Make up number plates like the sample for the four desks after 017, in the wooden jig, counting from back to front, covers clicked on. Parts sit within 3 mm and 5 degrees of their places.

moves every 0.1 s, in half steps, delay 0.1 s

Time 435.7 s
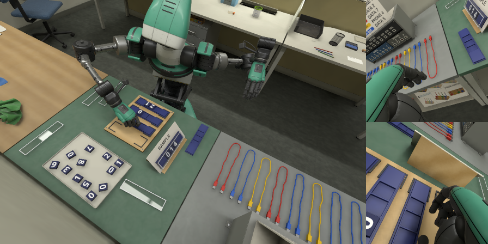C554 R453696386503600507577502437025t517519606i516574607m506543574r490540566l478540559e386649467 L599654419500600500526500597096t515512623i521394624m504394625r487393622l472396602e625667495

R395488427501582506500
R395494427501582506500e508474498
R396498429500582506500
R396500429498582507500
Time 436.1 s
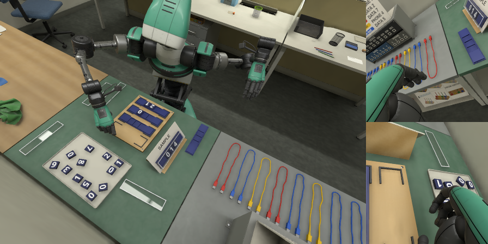C554 R433692372504600506533505406025t517519606i516574607m506543574r490540566l479539559e386644468 L599654419500600500526500597096t515512623i521394624m504394625r487393622l472396602e625667495

R396506429498582507500
R397512427500582506500e542488453
R397518427500582508500e553496441
R403520431498578509500e562504435
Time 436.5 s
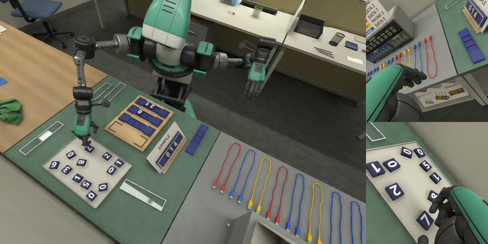C554 R412693357503600503477504403025t517519606i516574607m506543574r490540566l479539559e392641462 L599653419500600500526500597096t515512623i521394624m504394625r487393622l472396602e625667495

R411530440498570509500e568522432
R430528449498556507500e568526442
R453530466498540507500
R475520482497524505500
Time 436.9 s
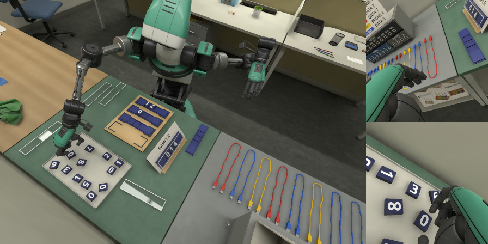C554 R394697345500600501435501424025t517519606i516574607m506543574r490540566l479539559e405644449 L599654419500600500526500597096t515512623i521394624m504394625r487393622l472396602e625667495

R490512492
hold
hold
R500500500
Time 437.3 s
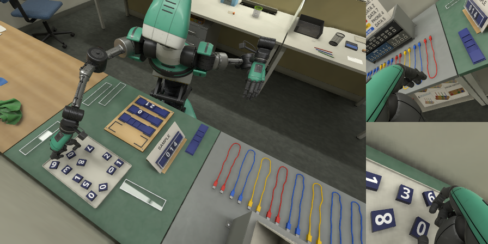C554 R390700342498600500427498432025t517519606i516574607m506543574r490540566l479539559e409647445 L599653419500600500526500597096t515512623i521394624m504394625r487393622l472396602e625667495

R500502500
R500516500
R500532500502498500500
R500534500
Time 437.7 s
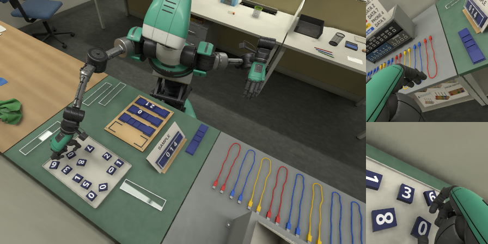C554 R390702342498600500427498431025t517519606i516574607m506543574r490540566l479539559e409648445 L599653419500600500526500597096t515512623i521394624m504394625r487393622l472396602e625667495

R500522500
hold
hold
hold
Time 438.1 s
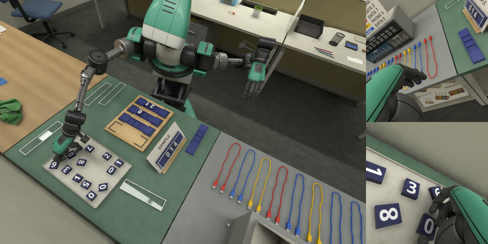C554 R390706342498600501428499431025t517519606i516574607m506543574r490540566l479539559e409650445 L599653419500600500526500597096t515512623i521394624m504394625r487393622l472396602e625667495

hold
Rt500502500i500497500
Rt500504500i500495500
Rt500504500i501495500
Ri501495500
Rt500503500i500495500
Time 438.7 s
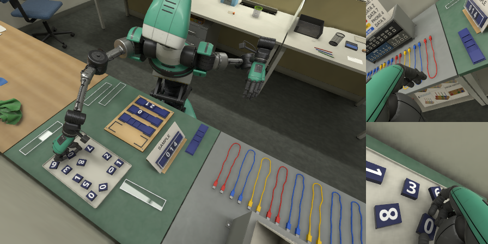C554 R390706342498600501428499431019t517523606i517569607m506543574r490540566l479539559e409650445 L599654419500600500526500597096t515512623i521394624m504394625r487393622l472396602e625667495

Rt500501500i500498500
Rt500501499
Rt500503499i500497499m500500498r500500498l500501498
R500498500m500500497r500500497l500500497
R500480500t500504499i501495498m500500497
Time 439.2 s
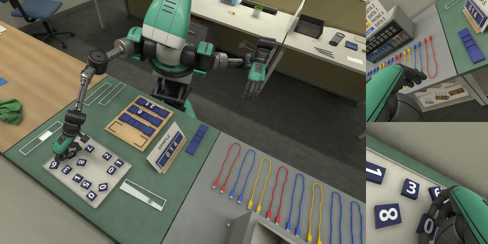C554 R390705342498600501428499431017t517523607i517568608m506543573r490540565l479539558e409650445 L599654419500600500526500597096t515512623i521394624m504394625r487393622l472396602e625667495

R505460503t500505498i501494498m500500497r500500497l500500498
R525444518498496500500t500506498i501493497m500500497r500500497l501501498
R552444536499494502500i501492497m500500497l501501498
R582452556499492502500t500507498m500500497r500500497l500501498e458440547
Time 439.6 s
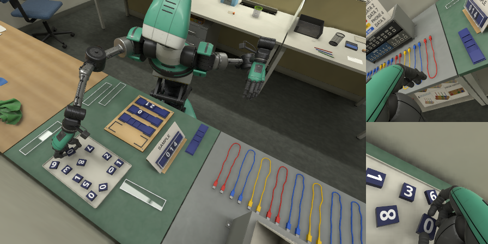C554 R393698344498600500429498430017t517524607i517568608m506543569r490540561l479540555e408647447 L599654419500600500526500597096t515512623i521394624m504394625r487393622l472396602e625667495

R602464569499490502500e463442548
R612476577499490504500t501507497i502491497m500500497r500500497l500500498e468452545
R615486581499490504500e480466534
R616490578499488504500m500501497r499501498l500501498e490466527
